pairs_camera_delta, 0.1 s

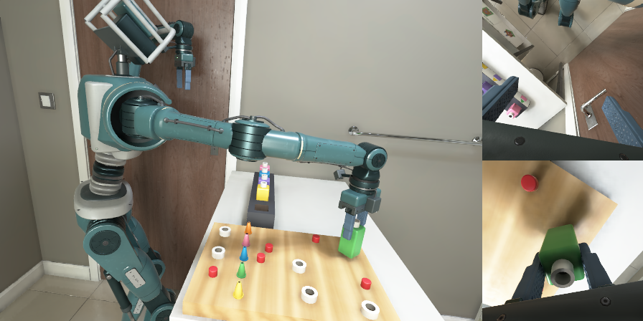R 297 189 719, -7 96 29, 81 -12 58, 43. L -235 -305 1105, -7 95 29, -45 -29 84, 110. Base. Camera 479, 7 -95 -29

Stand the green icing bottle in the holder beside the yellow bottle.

R: position x=-22 y=-26 z=+14 rotation rx=+0.3 ry=-4.7 rz=-1.5 grip=-5 | L: position x=-1 y=+0 z=+0 | base forward=+0 left=+0 turn_left=+0.0
